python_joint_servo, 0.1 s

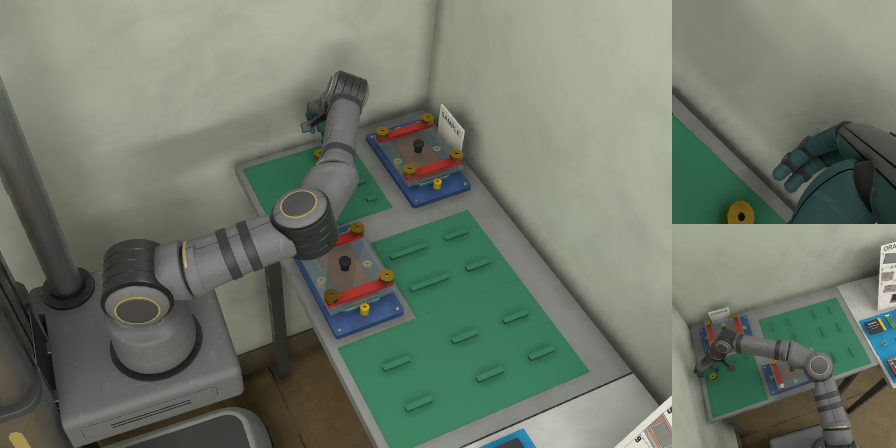R joints 12 79 87 76 -58 57 -34, 469 351 862, 0 0 -100, -4 100 0, 40, tips 13 13 104, 18 65 105, 3 66 105. Torso joints 476. Base. Camera 89 -765 1923, 23 62 -75, 94 -35 0
arm.servo_j([0.207, 1.377, 1.511, 1.323, -1.020, 1.003, -0.600])
arm.gripper.move(0.040)
arm.move_thumb(0.013, 0.013, 0.104)
arm.move_index(0.018, 0.065, 0.105)
arm.move_middle(0.003, 0.066, 0.105)
torso.move(0.476)
base.move(0.000, 0.000, 0.000)

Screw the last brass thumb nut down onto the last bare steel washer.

arm.servo_j([0.210, 1.405, 1.503, 1.333, -1.045, 0.985, -0.600])
arm.move_thumb(0.012, 0.013, 0.104)
